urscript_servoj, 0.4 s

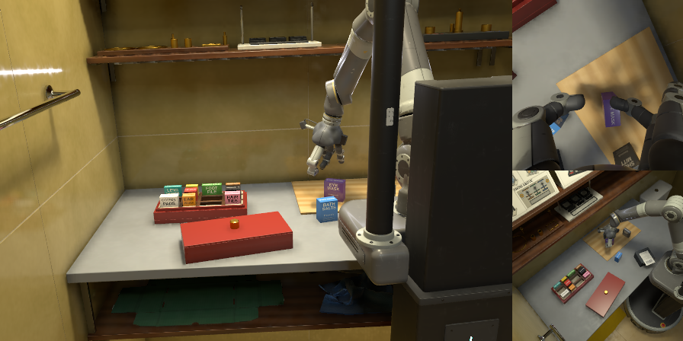R joints -12 20 -5 115 9 40 21, 583 113 119, 18 19 -97, 77 -64 2, 39, tips 0 -32 157, 30 118 162, 0 30 160, -30 124 158. Torso joints 720. Camera -865 492 606, 95 -11 -31, -13 -99 -4
servoj([-0.2041, 0.3522, -0.0884, 2.0043, 0.1652, 0.7042, 0.3638])
rq_move(189)
set_thumb([0.000, -0.032, 0.157])
set_index([0.030, 0.118, 0.162])
set_middle([0.000, 0.030, 0.160])
set_ring([-0.030, 0.124, 0.158])
set_torso([0.720])

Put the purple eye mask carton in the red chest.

servoj([-0.1083, 0.3729, -0.0808, 1.9752, 0.1264, 0.7860, 0.1729])
set_thumb([0.000, -0.033, 0.157])
set_index([0.030, 0.124, 0.157])
set_middle([0.000, 0.030, 0.161])
set_ring([-0.030, 0.125, 0.157])
